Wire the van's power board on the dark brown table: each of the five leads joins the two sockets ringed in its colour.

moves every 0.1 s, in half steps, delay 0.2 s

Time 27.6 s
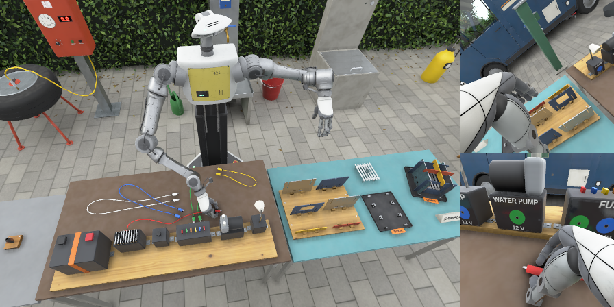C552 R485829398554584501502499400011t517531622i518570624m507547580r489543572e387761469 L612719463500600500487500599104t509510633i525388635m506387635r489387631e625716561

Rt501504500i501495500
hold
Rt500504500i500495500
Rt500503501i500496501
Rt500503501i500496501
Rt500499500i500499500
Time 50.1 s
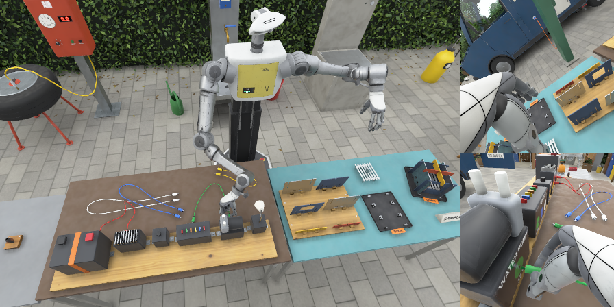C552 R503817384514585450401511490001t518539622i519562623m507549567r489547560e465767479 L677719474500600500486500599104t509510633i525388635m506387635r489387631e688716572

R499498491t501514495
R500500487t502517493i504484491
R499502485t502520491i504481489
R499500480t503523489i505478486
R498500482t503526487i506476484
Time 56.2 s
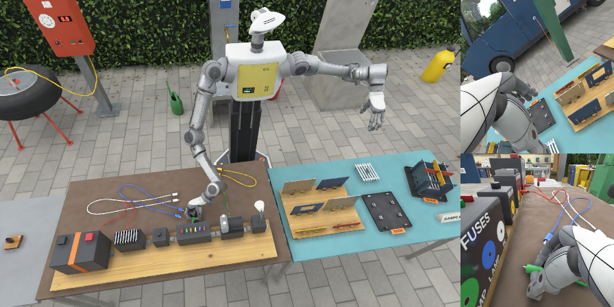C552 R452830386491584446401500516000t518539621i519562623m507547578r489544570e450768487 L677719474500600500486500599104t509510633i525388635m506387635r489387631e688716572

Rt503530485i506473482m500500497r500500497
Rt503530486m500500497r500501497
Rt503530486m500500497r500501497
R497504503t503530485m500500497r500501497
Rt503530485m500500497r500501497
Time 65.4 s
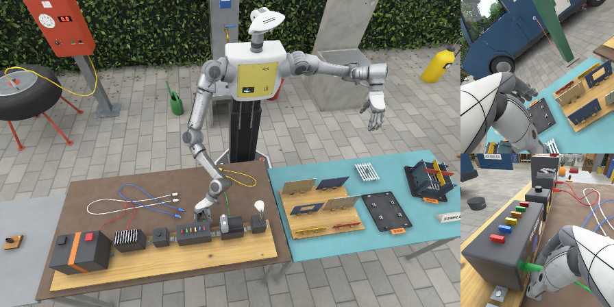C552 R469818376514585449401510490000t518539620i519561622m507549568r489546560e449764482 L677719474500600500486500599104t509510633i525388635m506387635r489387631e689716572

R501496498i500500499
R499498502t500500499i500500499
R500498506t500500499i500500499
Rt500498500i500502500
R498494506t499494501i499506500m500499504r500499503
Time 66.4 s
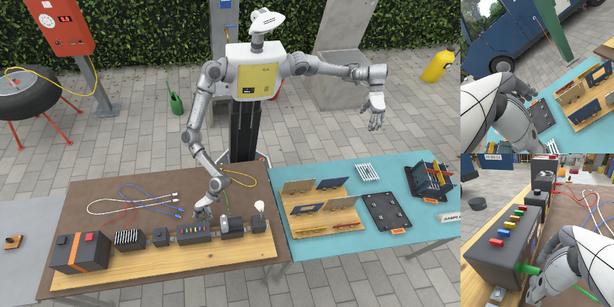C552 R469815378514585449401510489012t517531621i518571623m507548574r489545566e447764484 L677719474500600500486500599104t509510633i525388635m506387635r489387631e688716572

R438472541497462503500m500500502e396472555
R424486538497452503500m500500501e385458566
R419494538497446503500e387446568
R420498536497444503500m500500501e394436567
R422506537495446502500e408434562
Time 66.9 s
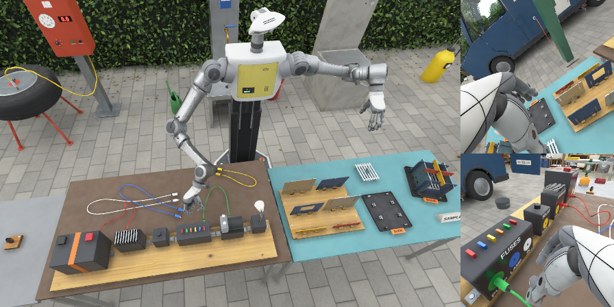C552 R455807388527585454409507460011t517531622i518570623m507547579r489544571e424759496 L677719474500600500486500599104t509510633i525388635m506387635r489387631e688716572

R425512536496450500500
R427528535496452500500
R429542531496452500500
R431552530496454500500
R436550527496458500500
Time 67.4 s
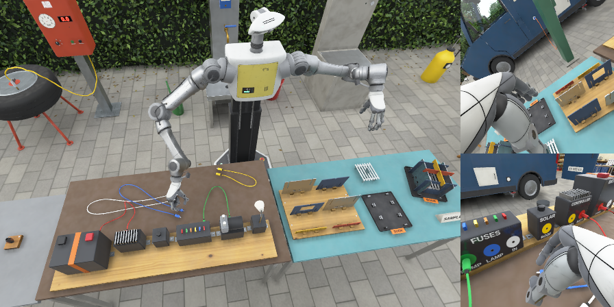C552 R437812397543584468437503422011t517531622i518570623m507547580r489544571e402743511 L677719474500600500486500599104t509510633i525388635m506387635r489387631e688716572

R451538522496470500500
R469522514497482501500
R484510509498490499500
hold
R499500502500500500500
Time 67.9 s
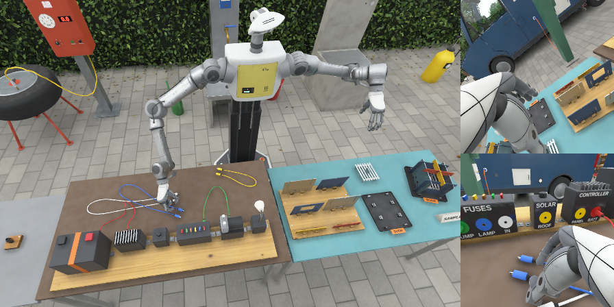C552 R424822403550584479462500407011t517531622i518570623m507547580r489544571e398737512 L677719474500600500486500599104t509510633i525388635m506387635r489387631e688716572

hold
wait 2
R502498501
R504498501
hold
hold
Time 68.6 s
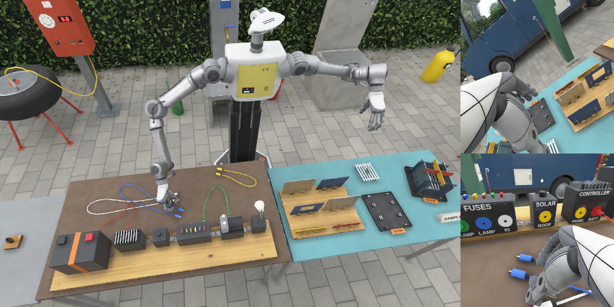C552 R424822403551584480463500407011t517531622i518570623m507547580r489544571e398737512 L677719474500600500486500599104t509510633i525388635m506387635r489387631e688716572

hold
R509502499
R517506494500498500500
R528514489
R530520488500496500500
R524524492
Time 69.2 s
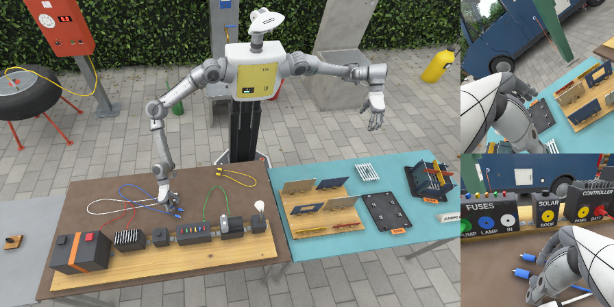C552 R426823402551584480463500407011t517531622i518570623m507547580r489544571e399738511 L677719474500600500486500599104t509510633i525388635m506387635r489387631e688716572

R515522495
R508518501
R501514503i500501501
R499512502
Ri499503501
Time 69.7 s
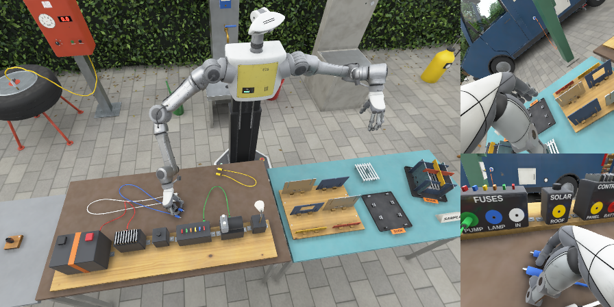C552 R432828400551584481465500406010t517531622i518569623m507547580r489544571e403743508 L677719474500600500486500599104t509510633i525388635m506387635r489387631e688716572

hold
hold
Rt500499501
Rt500501501i500500501
R499508502t500504501i500496501
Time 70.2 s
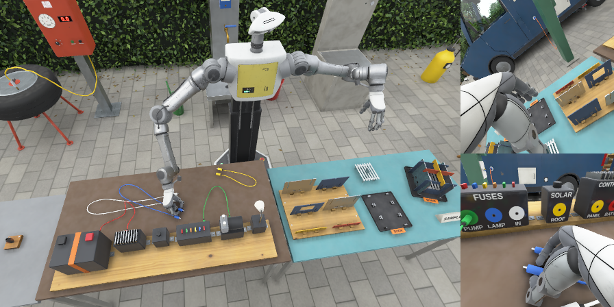C552 R432829400551584481465500406011t517532622i518570623m507547580r489544571e404744508 L677719474500600500486500599104t509510633i525388635m506387635r489387631e689716572

hold
R499510504t500504500i500495500
Rt501504500i501495500
hold
Rt500499501i500501501
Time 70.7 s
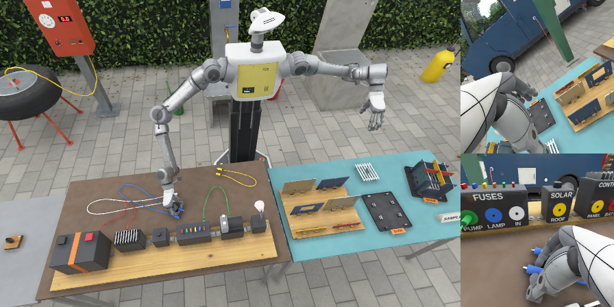C552 R432829400551584481465500406004t517536622i519565623m507547580r489544571e404744508 L677719474500600500486500599104t509510633i525388635m506387635r489387631e688716572

Rt501510497i502490495m500500498r500500499
Rt502522491i504479487m500500496r500500497
R497502503t504530485i506472480
R497490501t503529486i505474482m500500497r500500497
R500472500500504500500t503530486m500500497r500500497
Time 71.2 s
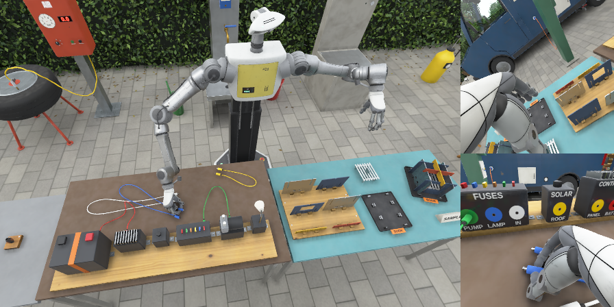C552 R432830400551584481465500406000t518538621i520561622m507547578r489544570e404744508 L677719474500600500486500599104t509510633i525388635m506387635r489387631e689716572

R504456500500508500500t503525489i505478487m500500497r500500497
R515444495502520501500t502520492i503483491m500500497r500501497
R525438490503532499500t501516494i502486493m500500497r500501497e495496509
R533438485503544499500t502519492i504483490m500500497r500501497e506508502
R536442479505550498500t502522490i504480487m500500497r500501497e518522492
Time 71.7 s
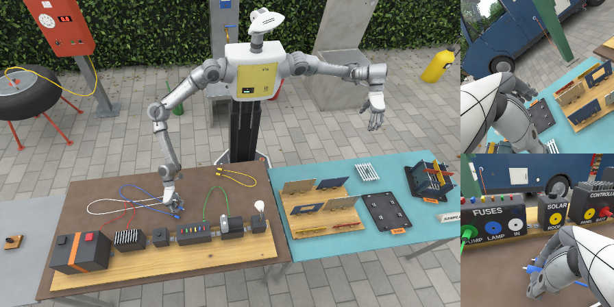C552 R434820398549584477455502411000t518538621i519561623m507547573r489545564e401741510 L677719474500600500486500599104t509510633i525388635m506387635r489387631e688716572

R538454478505552498500t503525488i505477485m500500497e531536480
R538468478505552498500t503528486i506475483m500501498r500501498e544546469
R537488480503550497500t503529485i505474482m500501498r500501499e558554464
R537506480503548497500t504530485i506473481m500501499e571558458
R538522478503550497500t503530484e584560453
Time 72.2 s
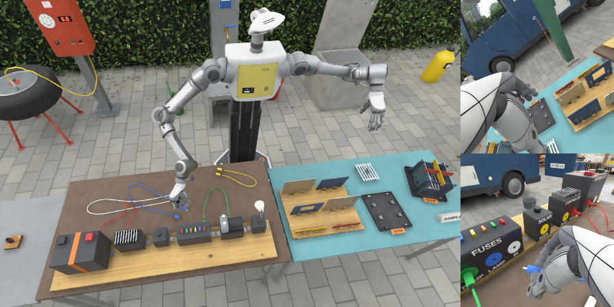C552 R442809393537584462423506437000t518539621i519561622m507547569r489546561e406747508 L677719474500600500486500599104t509510633i525388635m506387635r489387631e689716572

R539528476503552497500t504530484e593556447
R539530476503546497500t503530484e593546445
R533528474503538499500t503530484e584532448
R523520472503526499500t503530484
R514510473500514500500t503530484
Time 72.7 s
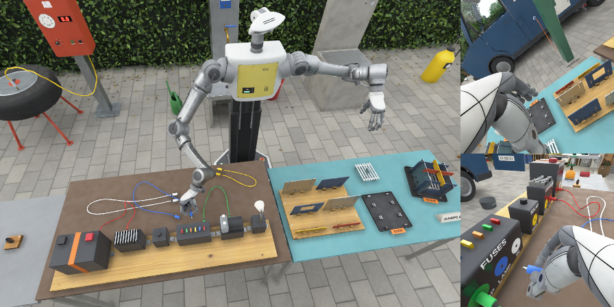C552 R452814386519585450402510480000t518539621i519561622m507548568r489547560e427761497 L677719474500600500486500599104t509510633i525388635m506387635r489387631e688716572

R505502481t503528486i505474483
R500500487t502523489i504479487m500501499r500501499
Rt502518492i503483491m500501498r500501498
Rt501514495i501487494r500501499
R500500500t501514495i501487494m500499500
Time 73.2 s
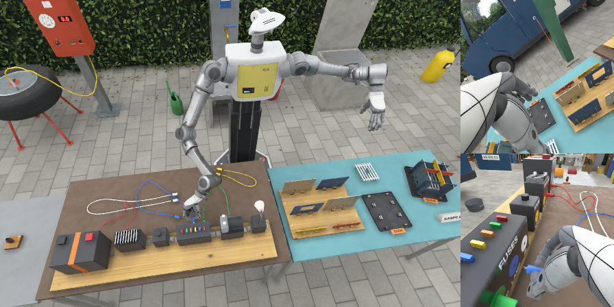C552 R454817380514585449401510490000t518539621i520561623m507549567r489547559e438763489 L677719474500600500486500599104t509510633i525388635m506387635r489387631e688716572

Rt501514495m500500501r500500501
Rt502514494
Rt502514494m500500501r500499501
Rt501514495
R497498503t501514495
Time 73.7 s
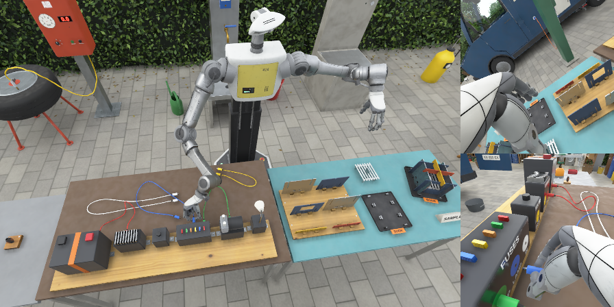C552 R455817380514585449401510490001t518539622i519562623m507549567r489547559e438763489 L677719474500600500486500599104t509510633i525388635m506387635r489387631e688716572

R494498504t501514495
Rt501514495
Rt501514495
Rt501514495
Rt501514494
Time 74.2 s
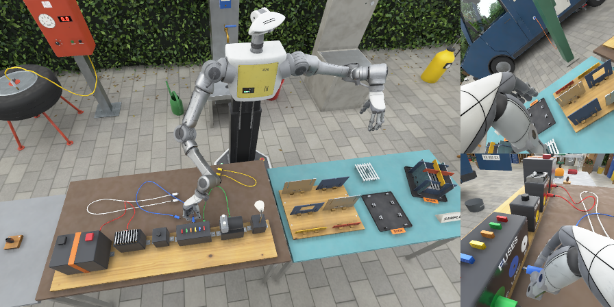C552 R454817380514585449401510490001t518538622i519562623m507549567r489547560e438763489 L677719474500600500486500599104t509510633i525388635m506387635r489387631e688716572

R501498498t501514494
R501498492t501514495
R500498489t501514495
R500498489t501514495
R502498490t501514495
R502498490t501514495
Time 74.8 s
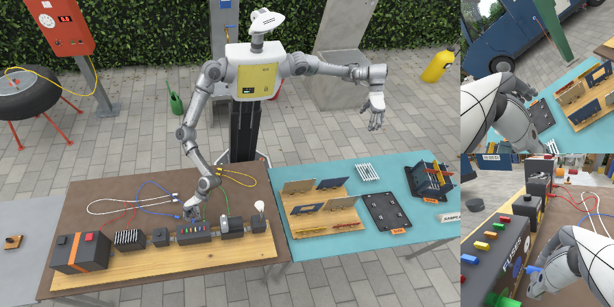C552 R454817378514585449401510490001t518539622i519562623m507549567r489547560e439763488 L677719474500600500486500599104t509510633i525388635m506387635r489387631e688716572

R499498491t501514495
R499498491t501514494
R502500490t501514494
R500502487t501517493i503483491
R501502481t502520492i504480489
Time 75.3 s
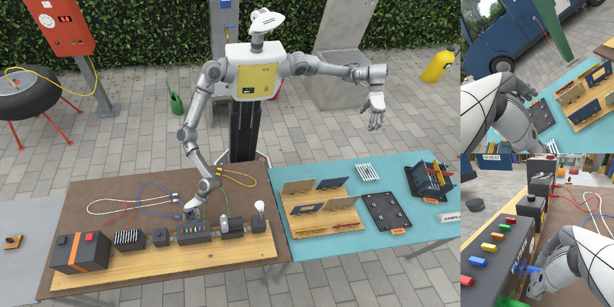C552 R455816376514585449401510490001t518538622i519562623m507549567r489547560e440763485 L677719474500600500486500599104t509510633i525388635m506387635r489387631e688716572

R503500475t502523490i504478486
R503498480t503527487i502476484
Rt504530484i505475482
Rt504531484i506473481
R500498487t503531484
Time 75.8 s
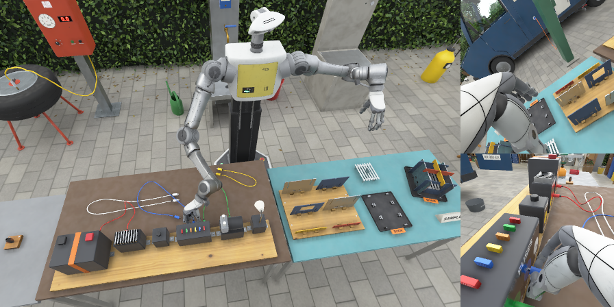C552 R455817373514585449401510490000t518538622i519560622m507549567r489547560e442762483 L677719474500600500486500599104t509510633i525388635m506387635r489387631e689716572

Rt503531484
Rt504531484
R501498492t502516494i503485492
R501498498t500499500i500499500
R500498500i500501500
Rt500499500
R500502504t500499500e497496497
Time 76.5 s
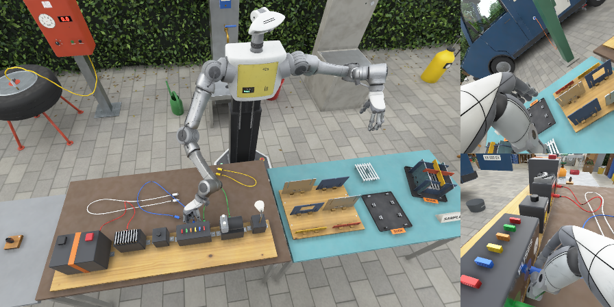C552 R455817373514585449401510490001t518538622i519561623m507549567r489547560e442762484 L677719474500600500486500599104t509510633i525388635m506387635r489387631e689716572

R498504510t500499500i500501500
R497506514t499496500i499503500
R497508514i499503500
R496504511
Rt500500501i500502500m500499503r500499503
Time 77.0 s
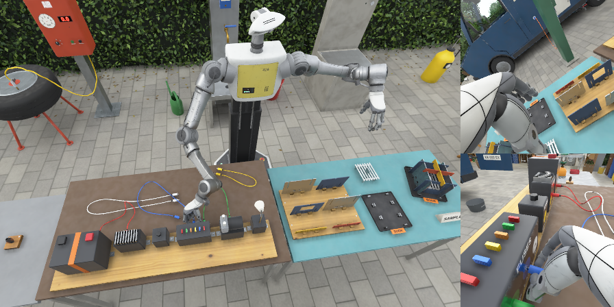C552 R455818374514585449401510489005t517535622i519564623m507549567r489547560e441762484 L677719474500600500486500599104t509510633i525388635m506387635r489387631e688716572

Ri500502500m500498507r500499505
Rm500498508r500499506
Ri500502501m500499508r500499506
Rt501504500i500497501m500500507r500498507
Rt501506500i500496501
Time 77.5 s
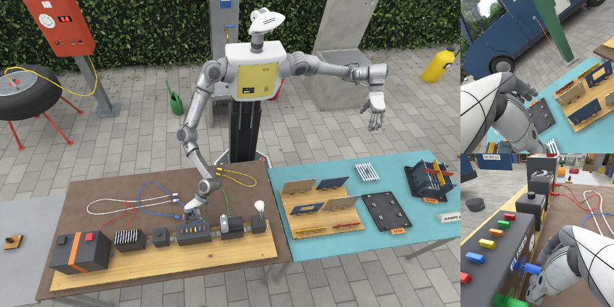C552 R455818376514585449401510490008t517533623i518568623m507547574r489545565e441763486 L677719474500600500486500599104t509510633i525388635m506387635r489387631e688716572

Rt501506500i500495500
Rt500500499i501494500
Rt500502499i500499499
Rt501514495i502488494m500501498r500500498
Rt503527489i504478486m500500497r500500497
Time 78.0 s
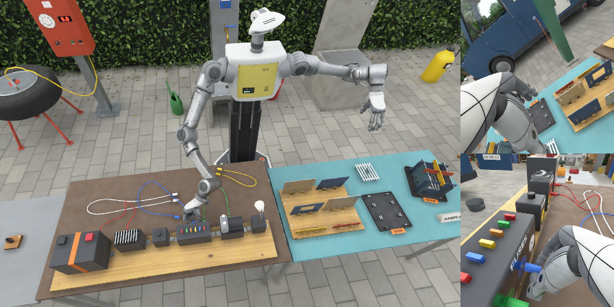C552 R455818376514585449401510490002t517537623i519564625m507546580r489543572e441763486 L677719474500600500486500599104t509510633i525388635m506387635r489387631e688716572

Rt505534482i507471479m500500496r500500497
Rt504532483m500500496r500500497
Rt504531483i506471479r500500497
Rt504531484m500500497r500500497
Rt504531484m500500497r500500497
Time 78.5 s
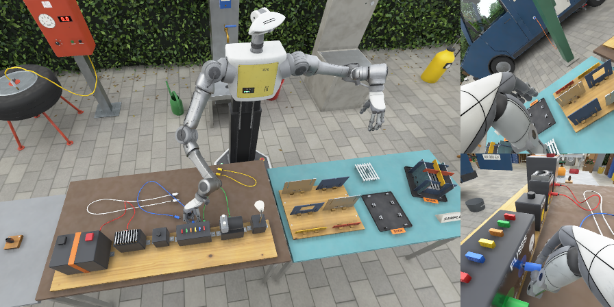C552 R455818376514585449401510490000t518541621i519563623m507547577r489543569e441763486 L677719474500600500486500599104t509510633i525388635m506387635r489387631e688716572

R498498499t504530484m500500497r500501497
R498498495t504530484m500500497r500501497
R500498489t504530484i507471480m500500497r500501497
R501498485t504530485m500500497
R500496483t504530486m500501498r500501498
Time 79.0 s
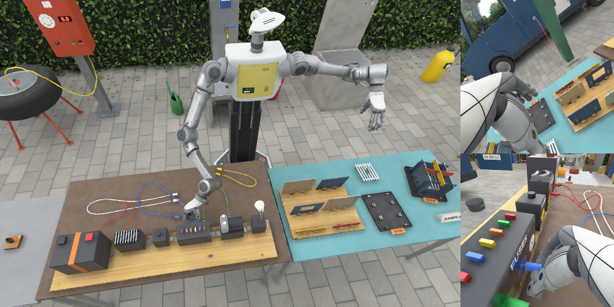C552 R455819376514585449401510490000t518541620i519562623m507547571r489544563e441763485 L677719474500600500486500599104t509510633i525388635m506387635r489387631e688716572

R501496479t504530486
R501496479t504530486m500501499r500502499
R501494479t504530486
R501494479501500498500t504530486
Rt504530486
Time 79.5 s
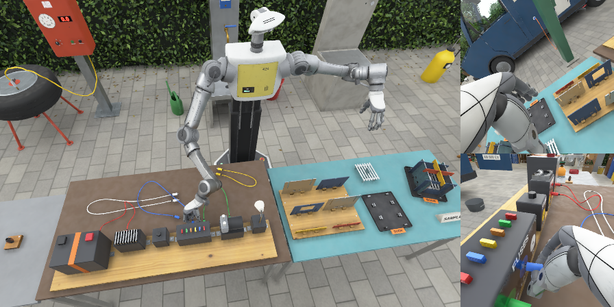C552 R455819375514585449401510490000t518541620i519562623m507548568r489546560e442762484 L677719474500600500486500599104t509510633i525388635m506387635r489387631e689716572

R503494482t504530486
Rt503530486
Rt503527486i505477483
Rt503527486i505477483
Rt503528486
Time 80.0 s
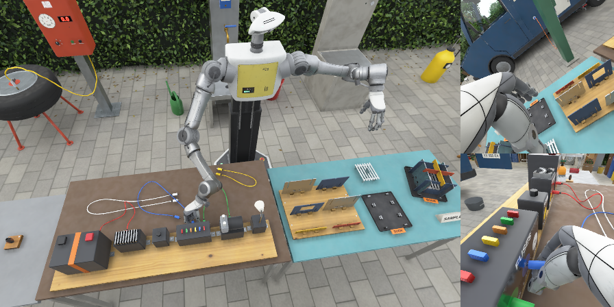C552 R455820374514585450401510490000t519546620i520555621m507549566r489547560e443762484 L677719474500600500486500599104t509510633i525388635m506387635r489387631e689716572

R499484491t503528485
R498482499t504529484i506475481
R497482497t504529483i506475480
R498484489t504529483i506474480
R499484485t504529483
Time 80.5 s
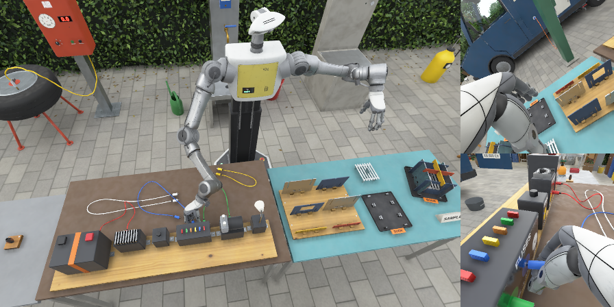C552 R455820374514585450401511490000t519546621i520556622m507549567r489547560e442763484 L677719474500600500486500599104t509510633i525388635m506387635r489387631e688716572

R500484483t504530483
Rt504530483
Rt504530482
Rt504530482
Rt504530482
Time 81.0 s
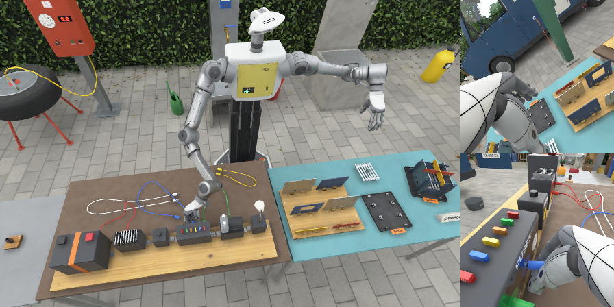C552 R455820374514585450401511490000t519546621i520555623m507549567r489547560e443762484 L677719474500600500486500599104t509510633i525388635m506387635r489387631e688716572

Rt504530483
R498482489t503527485i505477482m500500502r500499501
R498480493t500511494i502491492m500500504r500498505
R497472503t498493500i499508500m500498510r500499507
R494464515t498486501i498514501m499499509r500498509
R491458531t497485501i498513500m499500508r500498508e468496518
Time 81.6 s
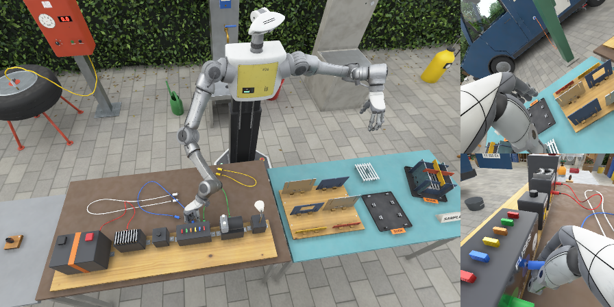C552 R455819374514585450401511490000t519545621i520557623m507548568r489545563e443763484 L677719474500600500486500599104t509510633i525388635m506387635r489387631e688716572

R491464546t498489501i499507499m499500504r500498506e464498527
R494472545t500497500i500502500m500500503r500500502e470502527
R494478538i500499500m500500503r500500499e478502524
R495482530t500502500e482502519
R496486522
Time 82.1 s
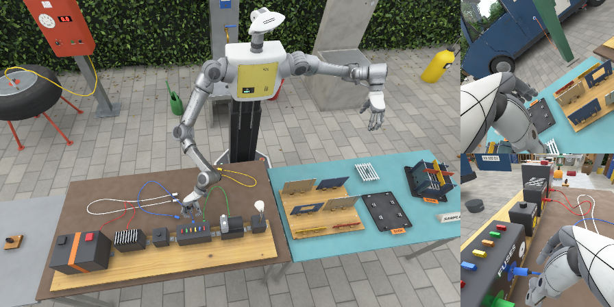C552 R454810383514585449401511490014t516529622i518572624m506547579r489543572e435762490 L677719474500600500486500599104t509510633i525388635m506387635r489387631e688716572

R498492512
hold
R499498504
hold
hold
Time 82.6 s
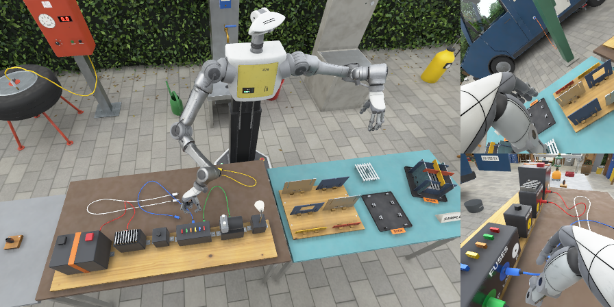C552 R453808387514585449401511490012t516531622i518571624m507547580r489543571e432763494 L677719474500600500486500599104t509510633i525388635m506387635r489387631e688716572

R500506487
R504514474
R504522461
R504528456
R504530467
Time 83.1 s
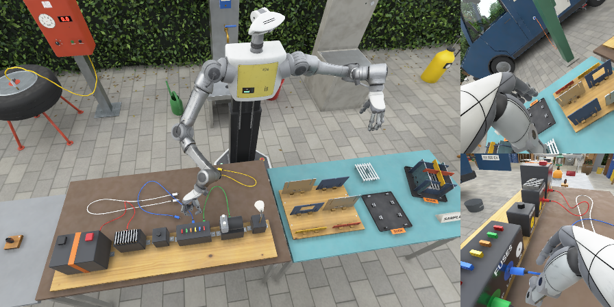C552 R454810383515585450401511490012t516531622i518571624m507547580r489543571e434763492 L677719474500600500486500599104t509510633i525388635m506387635r489387631e688716572

R501528481
R499522491e513498488
R500514496e508496490
R498506499
hold
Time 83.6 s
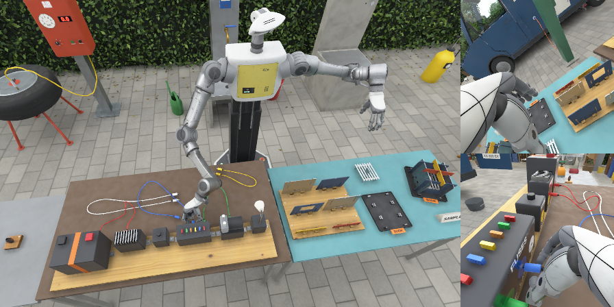C552 R455818376514585450401511490012t516531622i518571624m507547580r489543571e440763486 L677719474500600500486500599104t509510633i525388635m506387635r489387631e688716572

hold
hold
Rt500504500i500496500
Rt501505500i501495500
Rt501505500i501495500
Rt501505500i501495500
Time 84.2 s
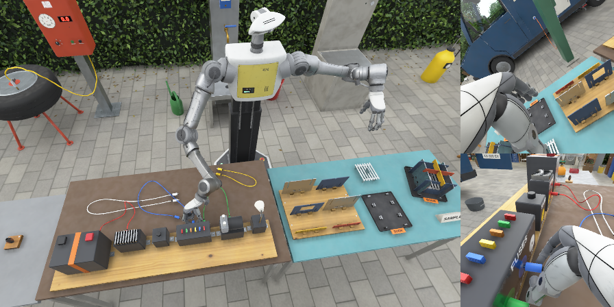C552 R455818376515585449401511490009t517533622i518569624m507547580r489543571e441762485 L677719474500600500486500599104t509510633i525388635m506387635r489387631e688716572

Rt501505500i500495500
Rt501505500i500495500
Rt500501500i500499500
Rt501513495i502487493m500500499r500501499
Rt503525488i505476485m500500496r500500497
Rt504533482i507469478r500500497
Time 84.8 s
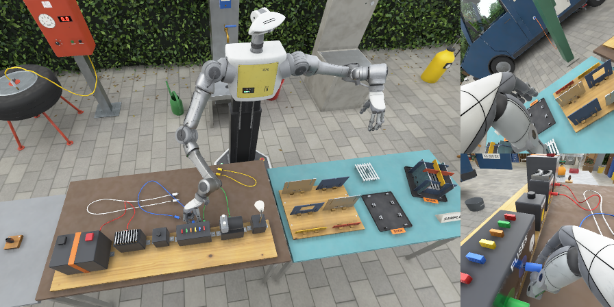C552 R455818376514585449401511490000t518539623i519564625m507547580r489543571e441762485 L677719474500600500486500599104t509510633i525388635m506387635r489387631e688716572

Rt504531483i507471480m500500497r500500497
Rt503526487i505476485m500500497r500500497
Rt502523488i504481487m500500497r500500497
Rt503526486i505479485m500500497r500500497
R496490499t504529484i506476482m500500497r500501497
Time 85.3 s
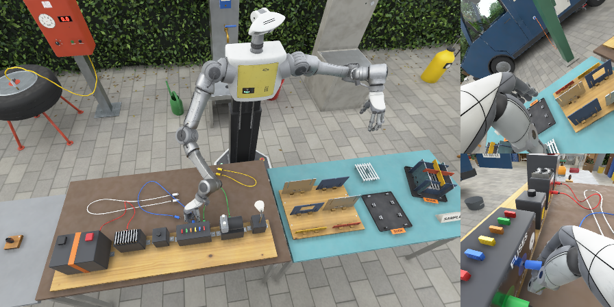C552 R455819376515585450401511490000t519545621i520555621m507547574r489544567e441763485 L677719473500600500486500599104t509510633i525388635m506387635r489387631e688716572

R498492493t504530483m500500497r500501497
R500494489t504530483m500501497r500501497
R499494487t504530482r500501498
R500492483t504530482i506476481
R501492481t504530482r500502499
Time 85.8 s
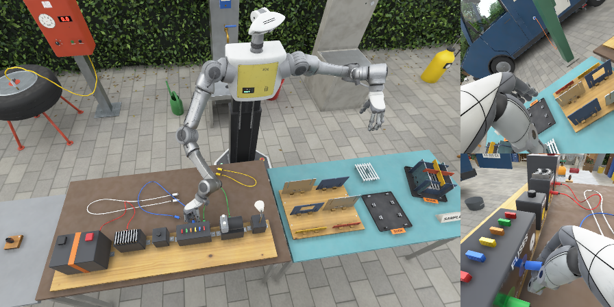C552 R455819375515585450401511490000t519545621i520555621m507548568r489545562e441762485 L677719474500600500486500599104t509510633i525388635m506387635r489387631e688716572

R502492484t504530483
Rt504530483
Rt504530483
Rt504530482
Rt504530482
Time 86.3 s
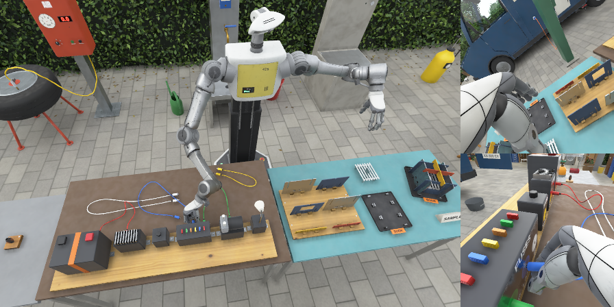C552 R455819374514585449401511490000t519545621i520555621m507549566r489547560e442762484 L677719474500600500486500599104t509510633i525388635m506387635r489387631e688716572

R502490490t503526485i505479484m500500502r500499501
R500486494t501511494i502492494m500499505r500498504
R499480504t498493500i499509501m500498511r500499506
R497470518t498486501i498515502m500499509r500497508
R497462531t498485500i498514502m500500509r500498507
R493466542t498489500i498509501m500500510r500499505
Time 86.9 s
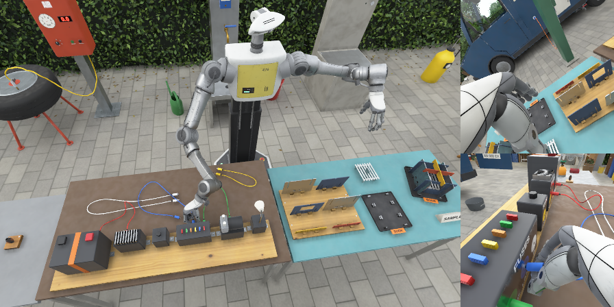C552 R455818375515585449401511490000t518541622i520560622m507547571r489545565e441762484 L677719473500600500486500599104t509510633i525388635m506387635r489387631e689716572

R492472544t500497500i499503500m500499506e469500525
R492474540t500501500i499500500m500499502e470498523
R495478530m500500499e480498518
R496484522t500502500
R498492512
